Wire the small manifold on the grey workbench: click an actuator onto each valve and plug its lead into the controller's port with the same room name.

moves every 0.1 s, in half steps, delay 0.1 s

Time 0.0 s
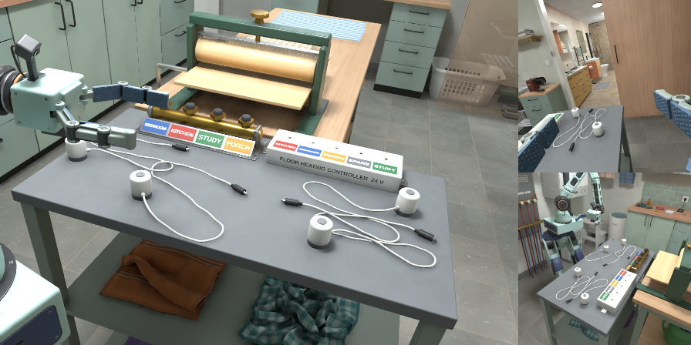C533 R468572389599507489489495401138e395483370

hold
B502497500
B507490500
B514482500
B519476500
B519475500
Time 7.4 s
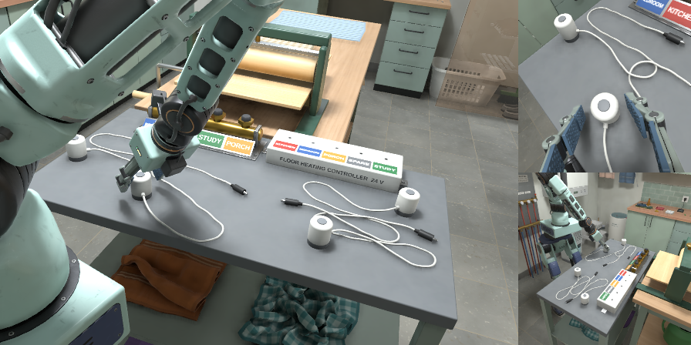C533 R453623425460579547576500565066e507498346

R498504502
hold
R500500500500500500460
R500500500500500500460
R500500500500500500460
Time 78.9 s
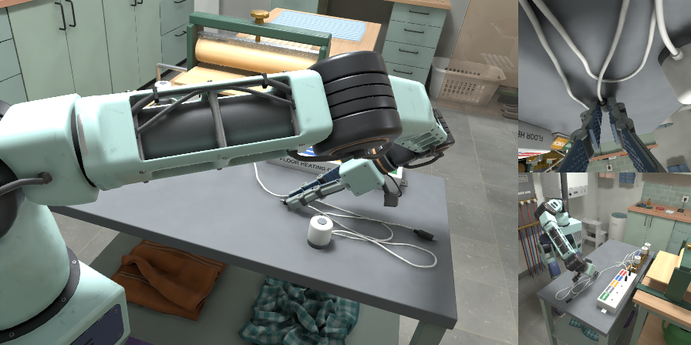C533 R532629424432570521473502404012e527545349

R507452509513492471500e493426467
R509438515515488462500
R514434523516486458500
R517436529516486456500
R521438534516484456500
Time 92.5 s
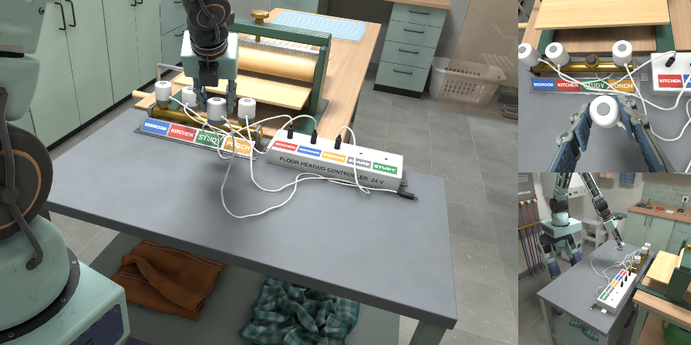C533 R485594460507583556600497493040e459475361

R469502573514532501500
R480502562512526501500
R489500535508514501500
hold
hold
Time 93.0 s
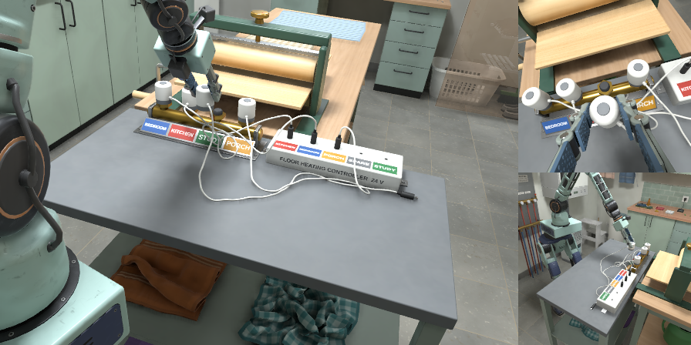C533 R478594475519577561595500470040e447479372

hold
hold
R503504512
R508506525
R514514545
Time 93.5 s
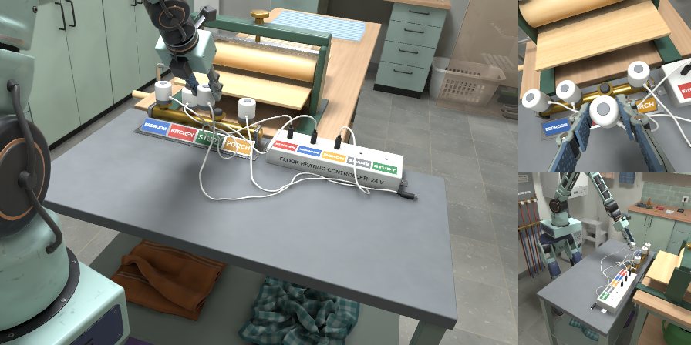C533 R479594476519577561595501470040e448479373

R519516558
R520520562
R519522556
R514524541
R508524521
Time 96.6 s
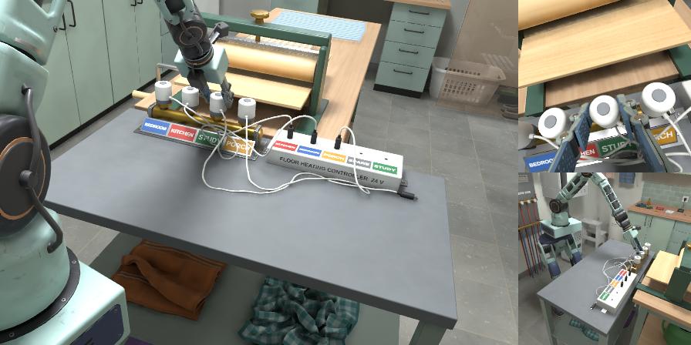C533 R484606493519577561595500470040e450492390

hold
R500500500500500500516
hold
hold
hold
R500500498
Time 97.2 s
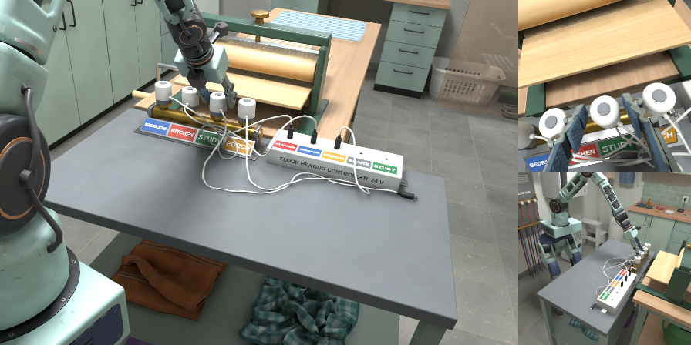C533 R484606493519577561595500470056e450492390

R497492494
R495482488
R492466475
R488452461
R483434449
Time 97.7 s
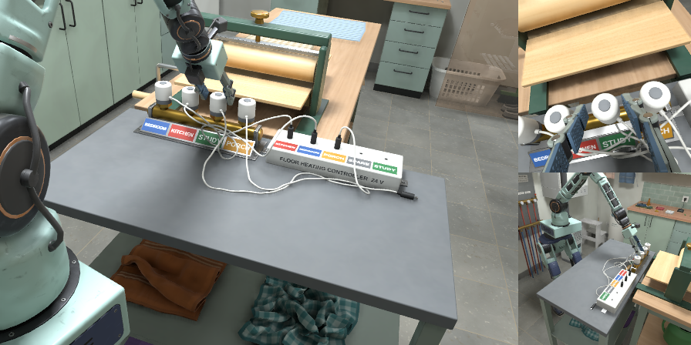C533 R483602490519577561595500470056e448489386

R480426440
R481432444
R486446453
R493470472498500500500
R497490490
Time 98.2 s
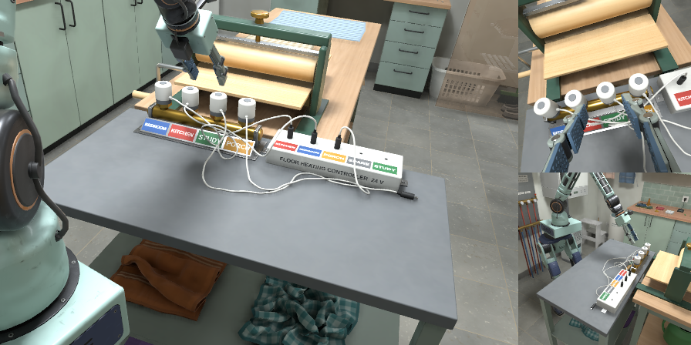C533 R479584476519576562596500470056e438477370

R500502500
hold
hold
B500498500
B501493500
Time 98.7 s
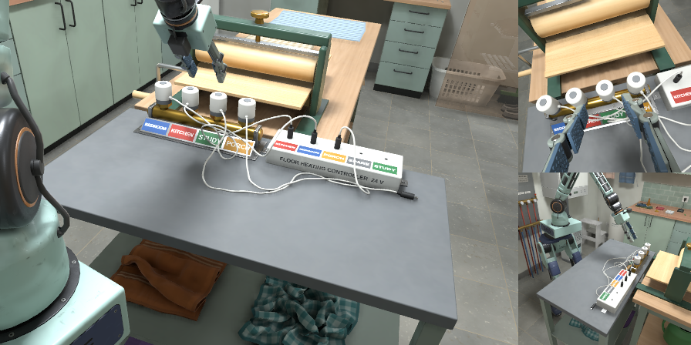C533 R478583475519577561596500470056e436476368

B503486500
B504480500
B505475499
B506471499
B507468500
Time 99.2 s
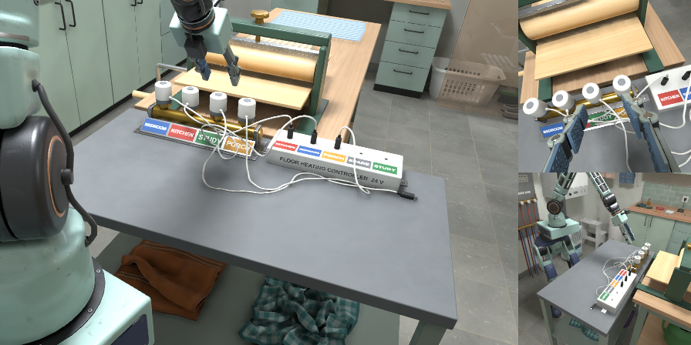C533 R488583471519577561595500470056e444476366

B507466500
B507464499
B506465499
B506466500
B506469500
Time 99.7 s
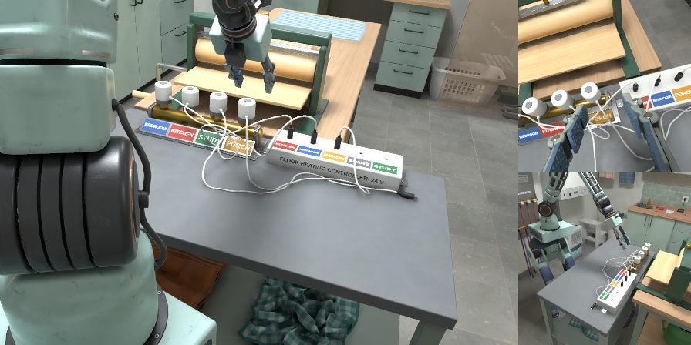C533 R506583465519577561595500470056e462476359

B506473500
B505477499
B503483499
B502488500
hold
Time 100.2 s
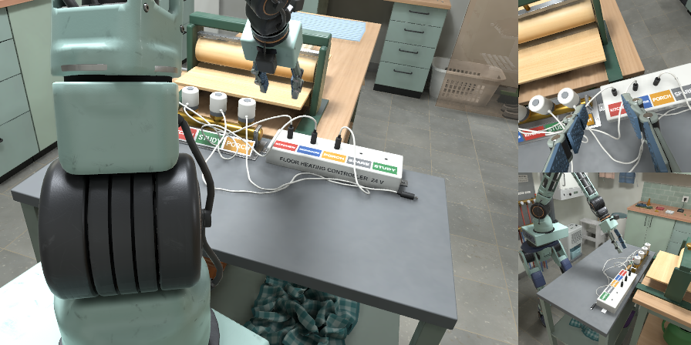C533 R519583460519577561595500470056e475476354

hold
hold
hold
hold
hold
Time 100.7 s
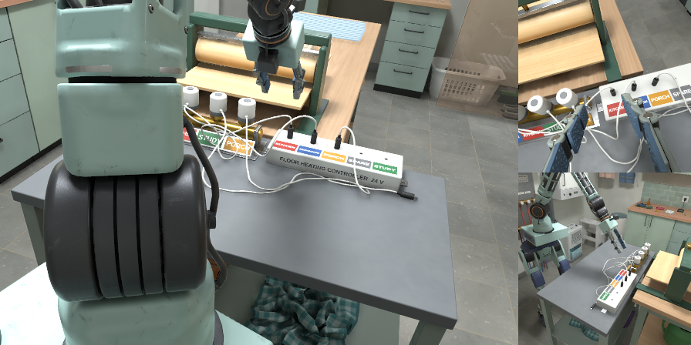C533 R519583460519577561595500470056e476476354

R514502497496494496500
R531504491489488491496
R559508485481478486500
R578512479474468480481
R602522471466458475500
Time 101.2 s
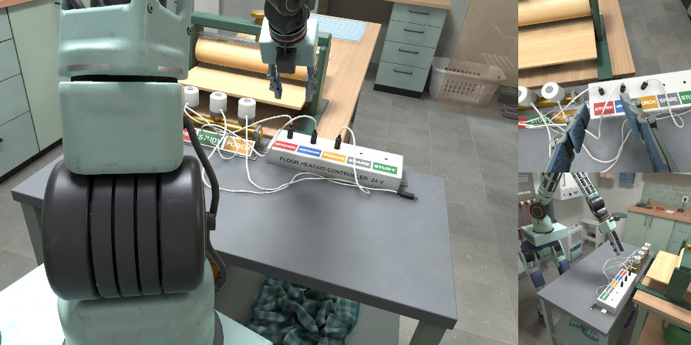C533 R528584458519581555598489482050e478478356

R613526467462450475478
R619532467460446478500
R619536467462446479500
R615542467462444481500
R615546467460442484500
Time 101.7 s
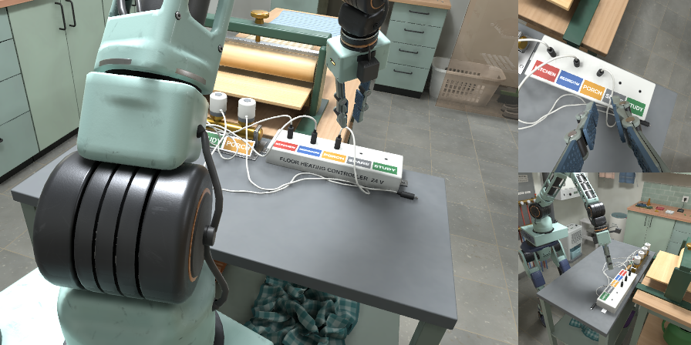C533 R559592449517593532589472536024e492486368

R612552470463442487500
R606558470463442491500
R594566473465444495500
R580574477466444497500
R561570484472454499500
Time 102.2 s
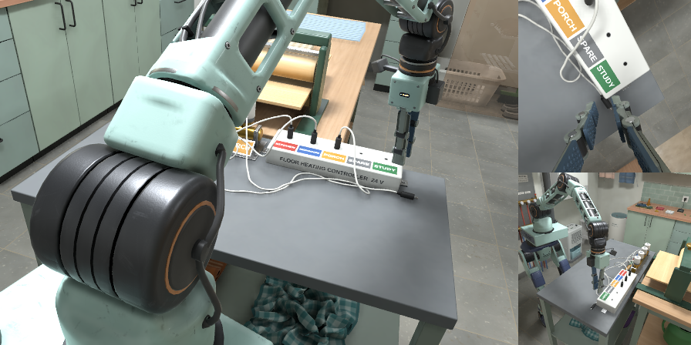C533 R587608441515599506553487584024e514508380

R539558490480464500500
R522532494490480499500
R506510499498494498500
hold
R498500500500500500500
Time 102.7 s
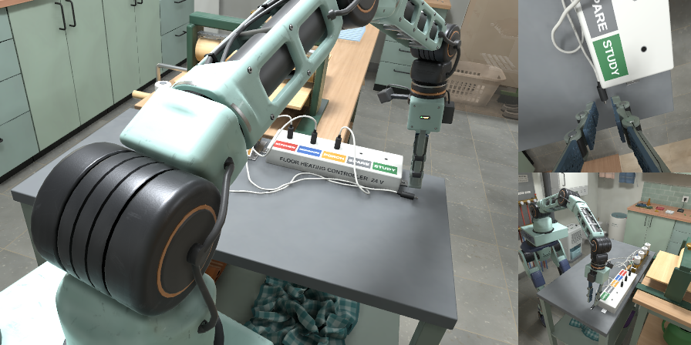C533 R595618439515599496533499594024e524524384

hold
hold
R500506502
R500512502
R502522500
R502530498
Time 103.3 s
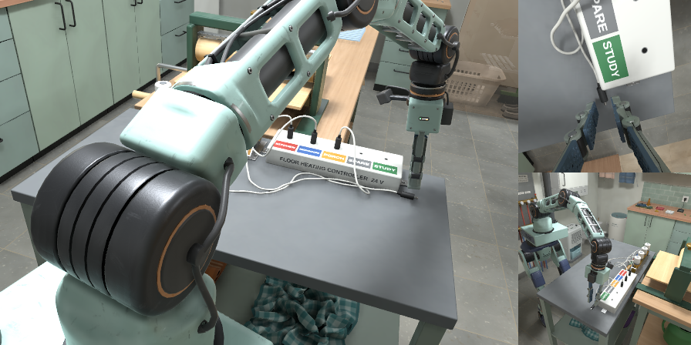C533 R595620439515599495533499594024e524524384

R500532498
R500530500
R500524500
R500516500
R500506500
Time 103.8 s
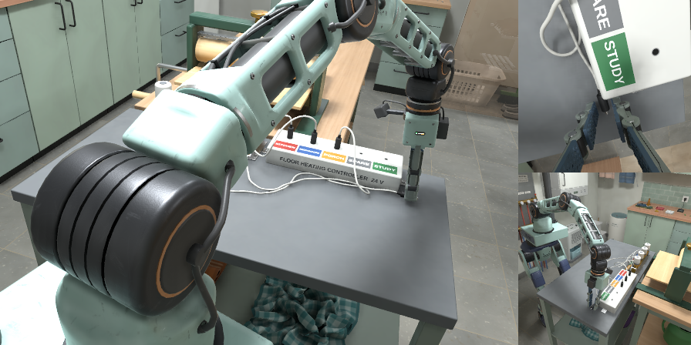C533 R595628439515599495533500594024e525528385

R500502500
R500500500500500500476
R500500500
hold
hold
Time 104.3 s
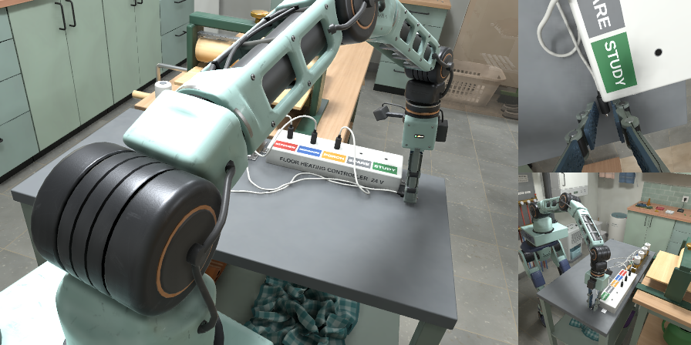C533 R595628439515599495533499594019e525529386

hold
hold
hold
hold
R500496496500502500500
R499494490
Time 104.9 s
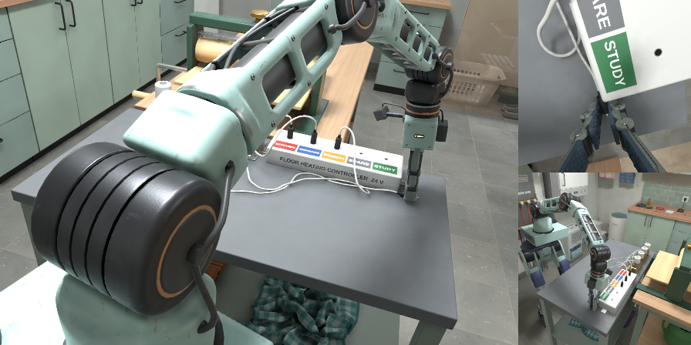C533 R595628439515599495533499594013e525529386

R498494476502504500500
R495496462500508502500
R494498454500508502500
R494502454500508500500
R495506462
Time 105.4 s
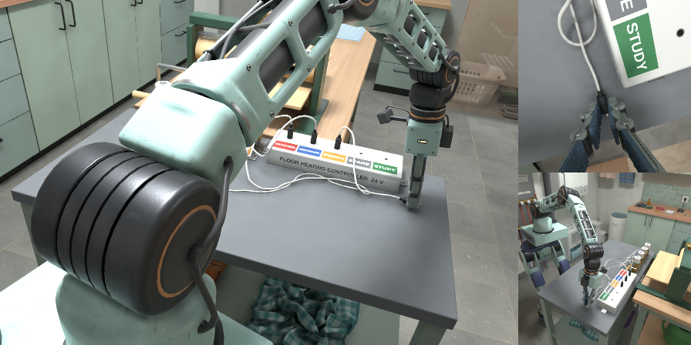C533 R594628430514599496538499592013e524522383

R496506478498502500510
R499506490498502500506
hold
hold
hold
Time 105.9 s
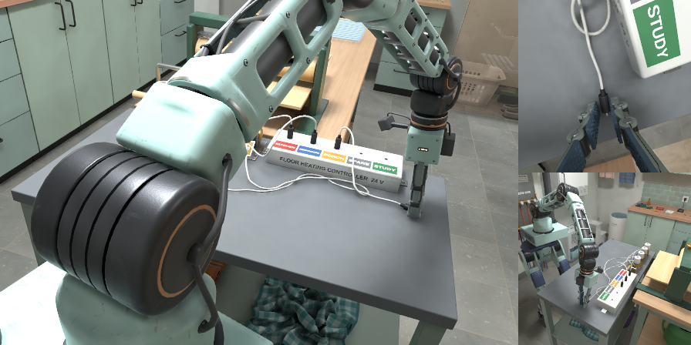C533 R593629426514599495541499591019e523518382

R498498502495500492500
R496496502492500481500
R490496505487500469500
R490496505482500461500
R488498505480500458500
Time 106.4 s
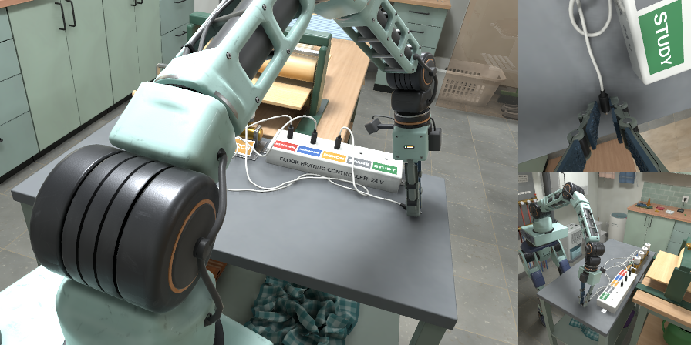C533 R592628427530595488540499591019e514518387

R488500505480500458500
R490500505482500461500
R492500505485500467500
R494500503490500479500
hold
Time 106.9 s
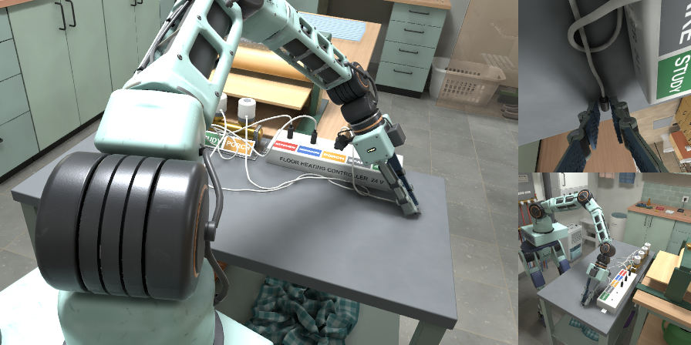C533 R589628428559577475540499592019e490530398

hold
hold
hold
R500500502500510500500
R500502504498518500500
R502506504498518500500
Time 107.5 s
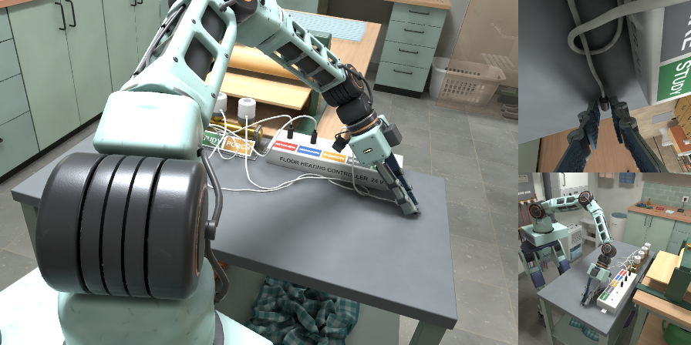C533 R589628428560575473543499590019e488532399

R502506500500514500500
R500504500500508500500
hold
hold
R500504500500500502481
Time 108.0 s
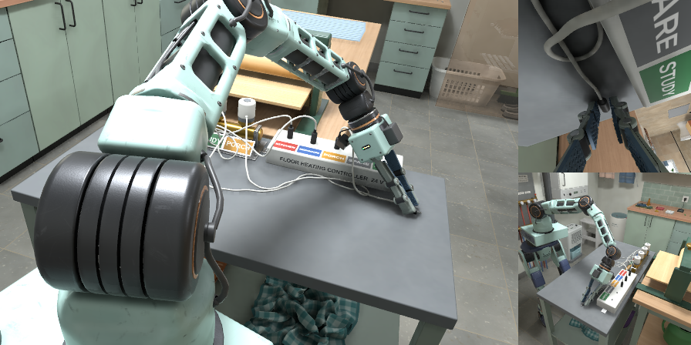C533 R589629429557575466552500585019e492537400

hold
hold
hold
hold
hold
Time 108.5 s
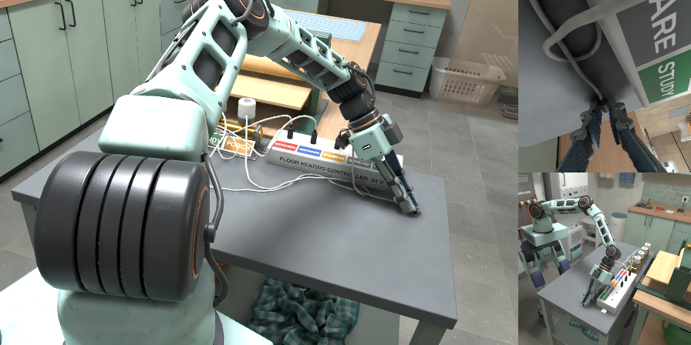C533 R590629429556575466552500585013e492537399

R500496498506502501500
R498488498512504501500
R498472498522508502500
R498458502533512505500
R496448504541516506500
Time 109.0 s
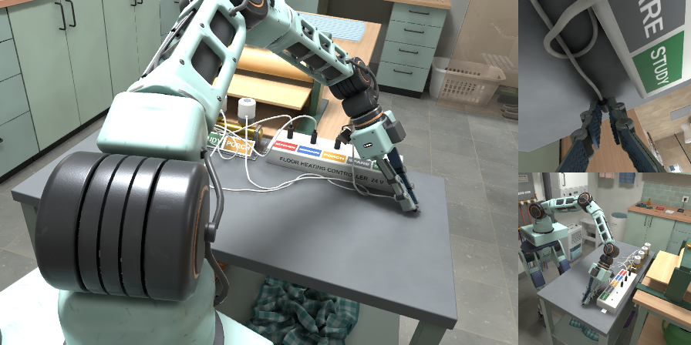C533 R589626429555579471555492583013e491531398

R497442506547518508500
R495440511549520512500
R495440516547520514500
R496444522545520514500
R494446527544520516500
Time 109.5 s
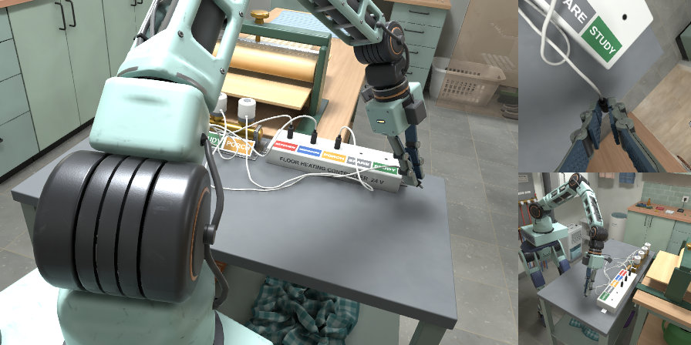C533 R588611431544590499570466563013e494507386

R495448533544522520500
R496452539544522520500
R494464545544520522500
R495476551544520522500
R499492554544520524500
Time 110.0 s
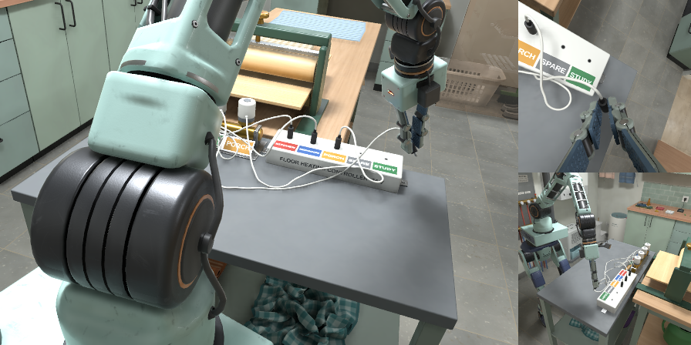C533 R587598440531591529586460532013e504494373

R499508554543520526500
R500524546541518528500
R500536538541516530500
R501542528539516531500
R502538520537516529500
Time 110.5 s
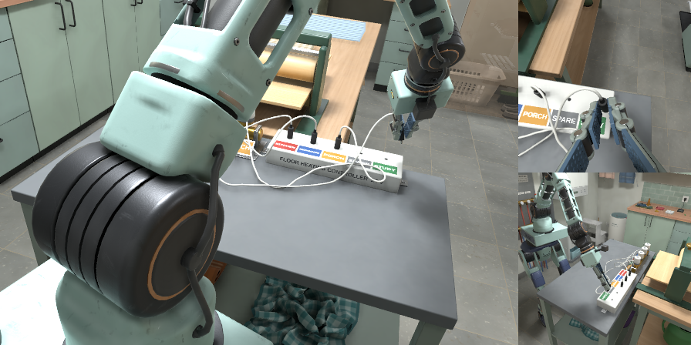C533 R586600453517580558597478502013e521495364

R501534514531512527500e577536461
R503526508524508522500e558534473
R501514506515504513500
hold
hold
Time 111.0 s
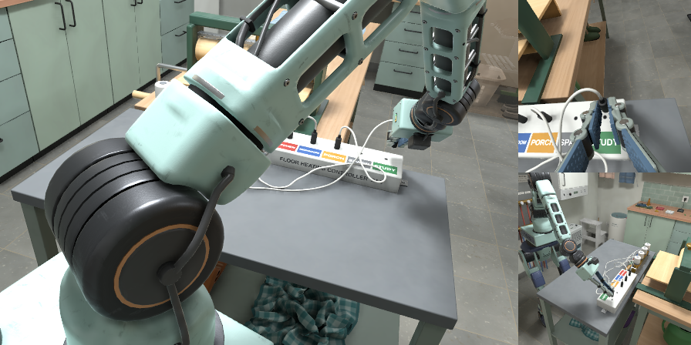C533 R587608457508566575599500489013e539503356

R498502500
hold
R498506498
R494512499
R492520499
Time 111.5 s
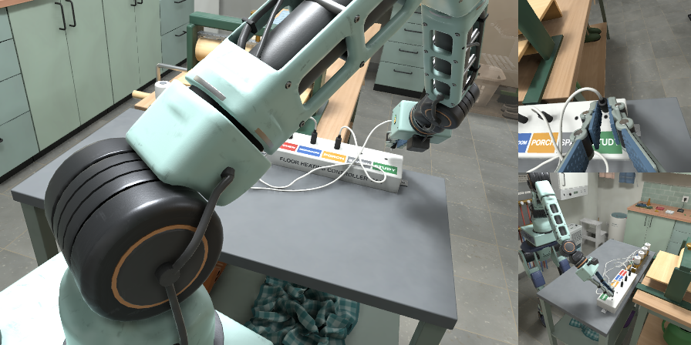C533 R587609457508566575599500489013e539503355

R492524499
R494526501
R496522500
R500516500
R500512498
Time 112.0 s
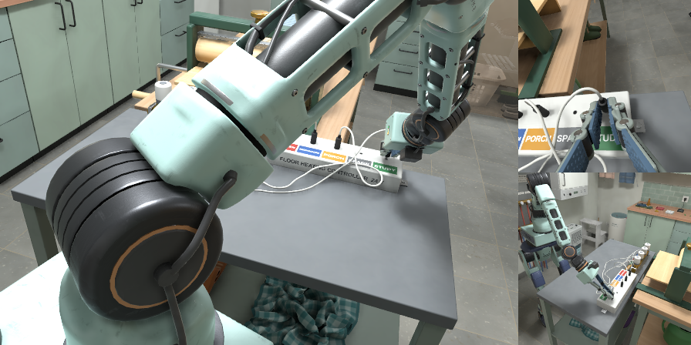C533 R585614457508565575599500489013e542506356

R500512498
hold
hold
R498516498
R498524498
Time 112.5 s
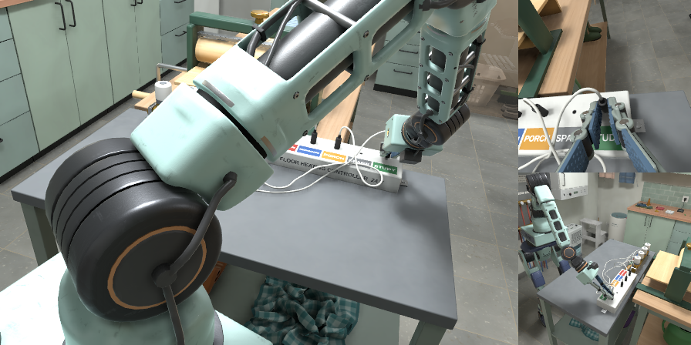C533 R585615457508565576599500490013e542507356

R496532498
R496542498
R494550499
R494556499
R494550497
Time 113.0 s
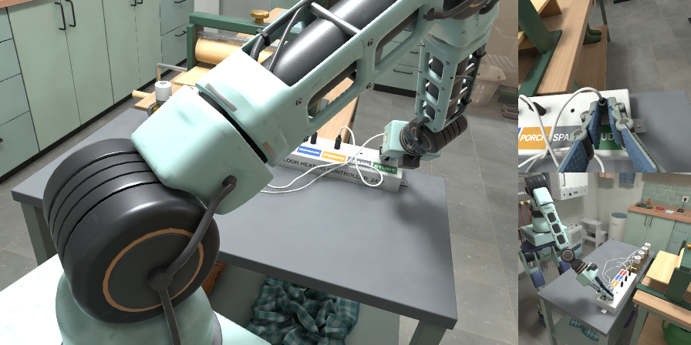C533 R585617457509563578599499489013e544509355

R494548497
R496538498
R496526498
R498512498
R498500498
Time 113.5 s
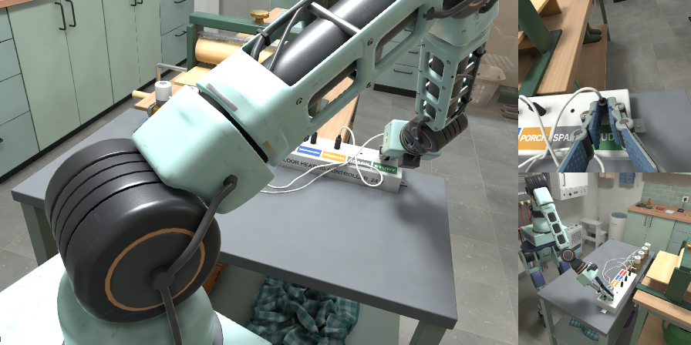C533 R585617457508564577599499489013e544509355

R500498498
R498498498
hold
hold
R500500500500500500500
hold
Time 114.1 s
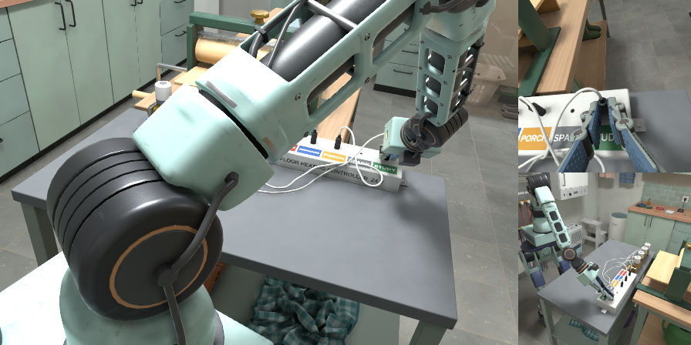C533 R585617457508565575599500489013e543508356

hold
hold
R500500498500500500512
hold
hold
hold
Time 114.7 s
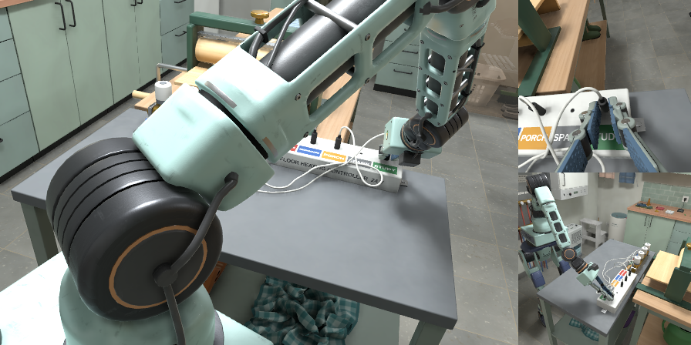C533 R585617457508565575599500489021e543508356

R500496498
R497490490
R496478476
R494464460
R493450444
